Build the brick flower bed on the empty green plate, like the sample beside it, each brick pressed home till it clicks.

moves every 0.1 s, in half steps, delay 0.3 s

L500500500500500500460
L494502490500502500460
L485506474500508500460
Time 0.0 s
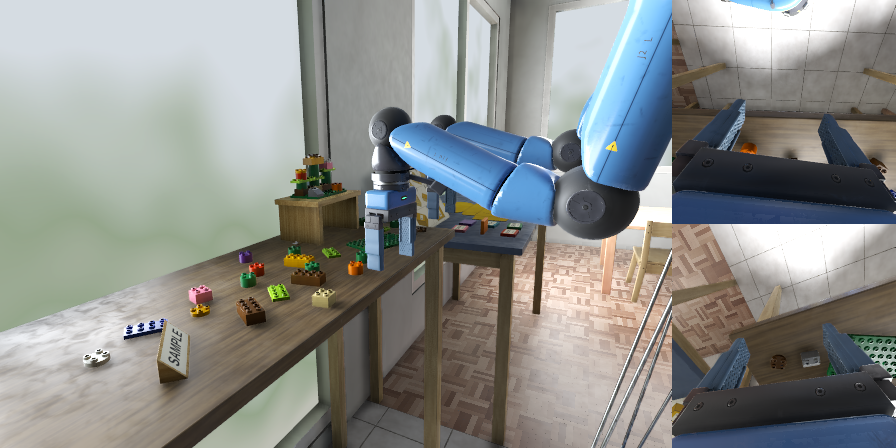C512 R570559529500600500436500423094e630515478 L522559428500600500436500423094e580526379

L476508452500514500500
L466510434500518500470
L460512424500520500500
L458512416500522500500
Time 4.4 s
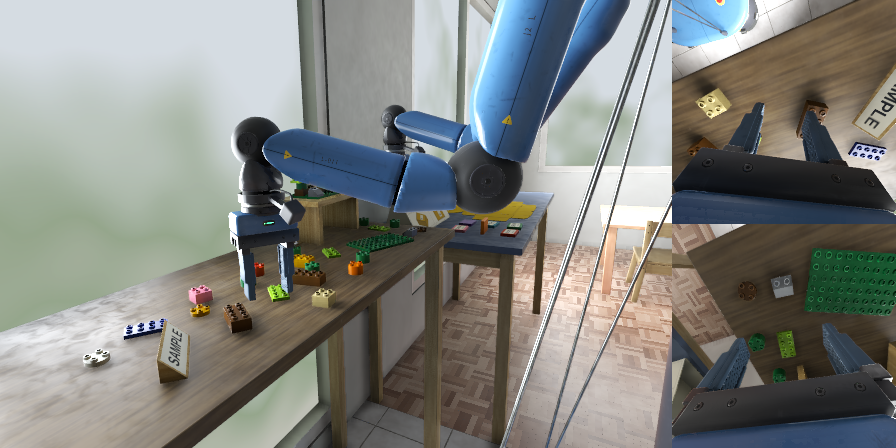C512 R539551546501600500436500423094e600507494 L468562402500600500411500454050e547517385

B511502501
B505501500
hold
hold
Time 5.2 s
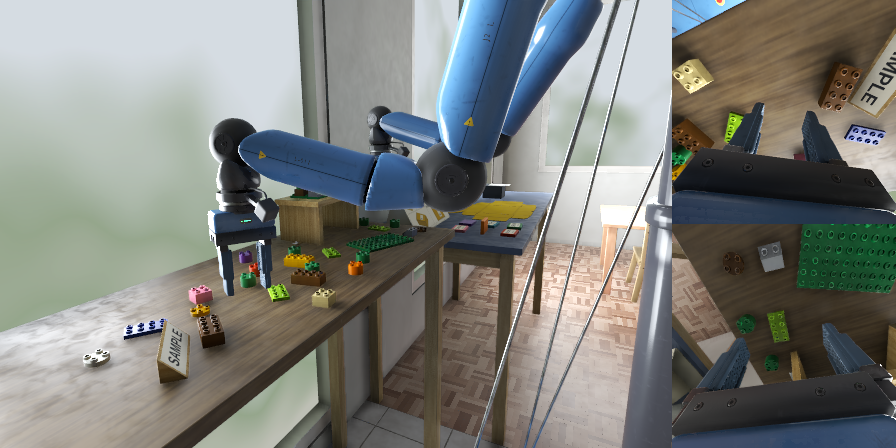C512 R531550550500600500436500423094e590507499 L460562406500600500411500454050e537517390

R513516516500496500460 L488502482500502500493
R529534532500492500460 L473502460500504500500
R541548546501490502460 L462504443500506500500
R545554553501488502460 L457506435500508500500
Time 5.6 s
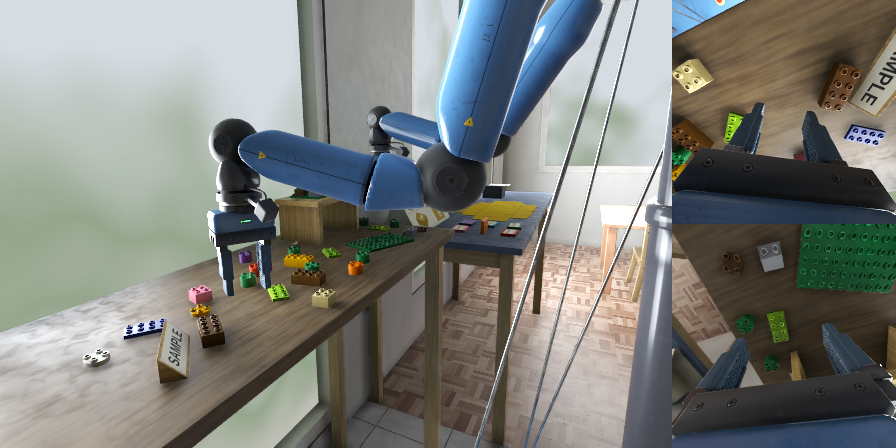C512 R530551550500600500437500423094e590507499 L460562406500600500411500454050e537517390

R539548545500488500500 L463510445500506500500
R526532534500492500500 L473512463
R514516517 L487508480498502501500
hold
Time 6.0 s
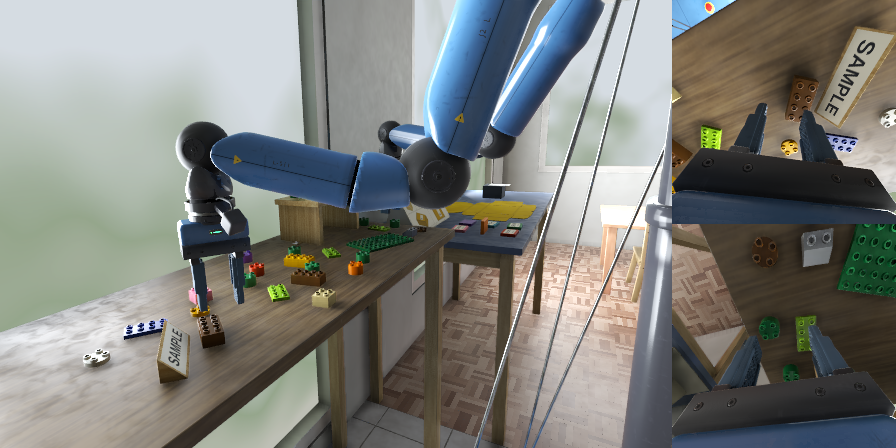C512 R540562560500600500443500418054e594507502 L451564393500600500409501458043e531516388

R502500499
hold
hold
hold
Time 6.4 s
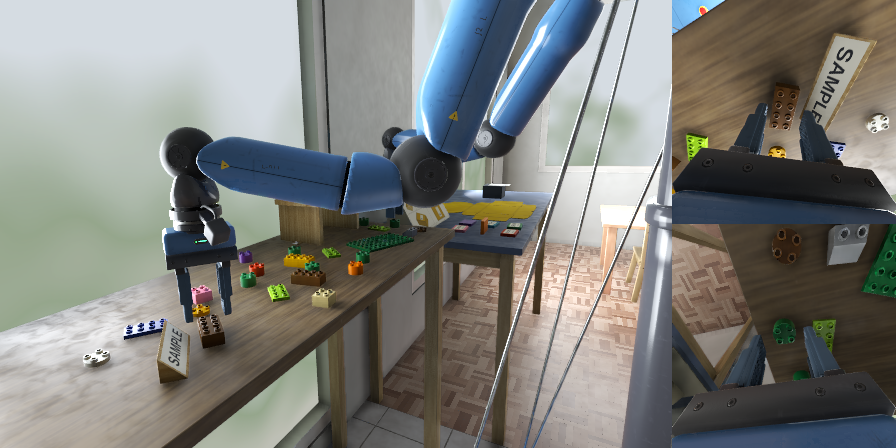C512 R542565564500600500445500416050e595507504 L449565390500600500409500460043e528515387

L498514501
L500526500
L502526499
L502522499
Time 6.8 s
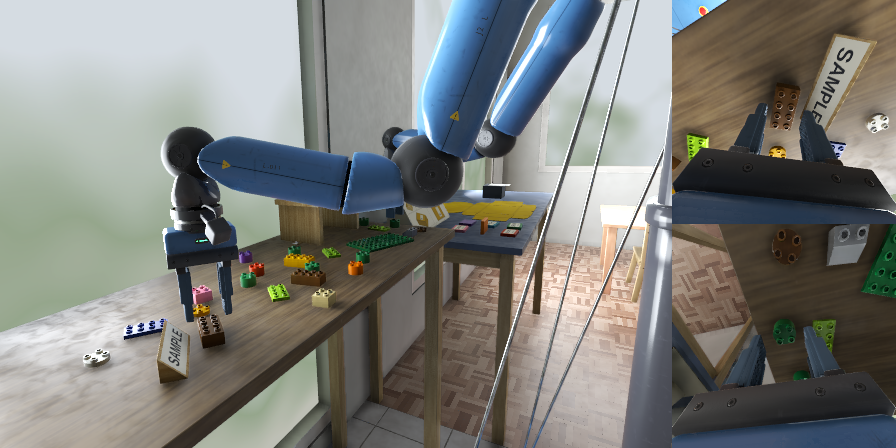C512 R542565564500600500445500416050e595507504 L449565390500600500409500459043e528515387

L500516500
L500510500
hold
hold
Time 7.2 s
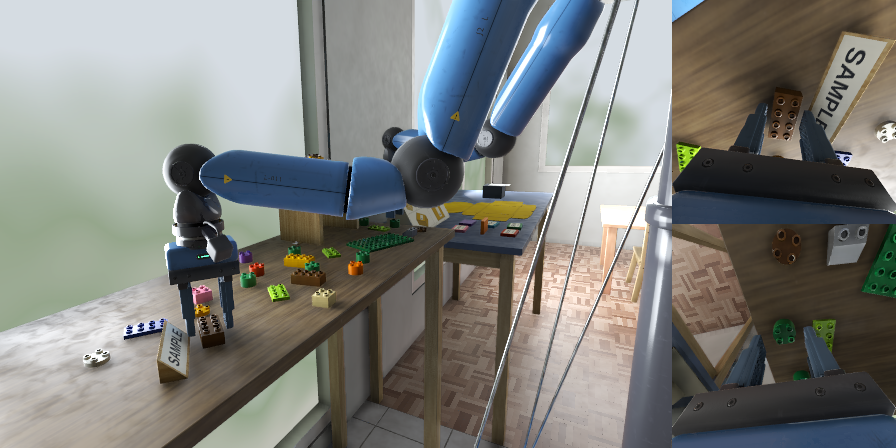C512 R542565564500600500445500416050e595507504 L449571390500600500409500459043e529515387

L500498500501500502460
L500500500501500502460
L500500500500500500460
hold
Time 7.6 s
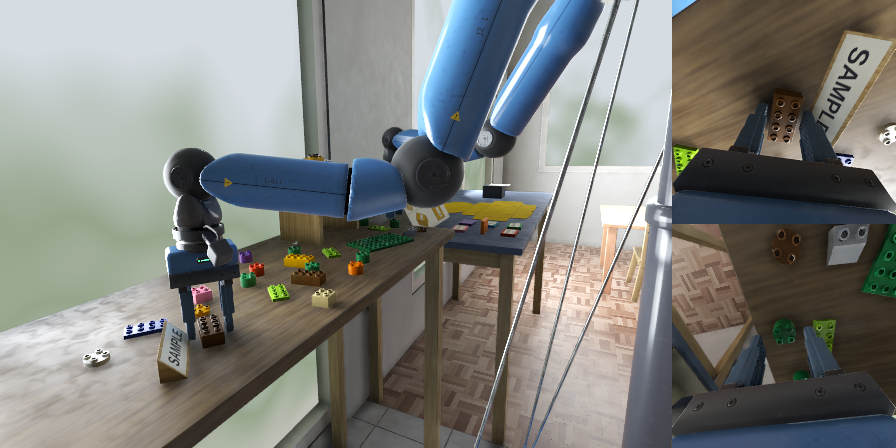C512 R542565564500600500445500416050e595507504 L449572390500600500409500459043e529515387

L500498500500500500460
hold
L503496501
L504478503
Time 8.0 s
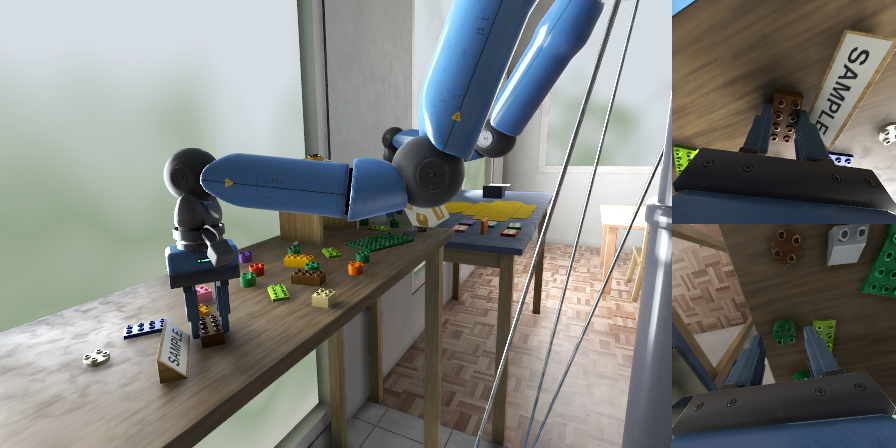C512 R542565564500600500445500416050e595507504 L449572390500600500409500459031e529515387

L504460507500502500500
L514454525500508500500
L528460546500516500500
L541476566500524500500
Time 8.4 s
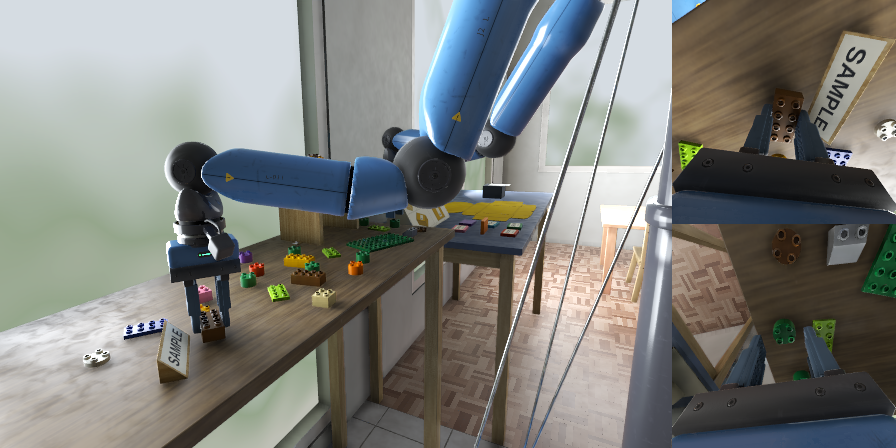C512 R542565564500600500445500416050e595507504 L449569390499600500409500460030e529515387

L550490582502528499500
L554496589502528499500
L554500589500530500500
L555500586500530500500
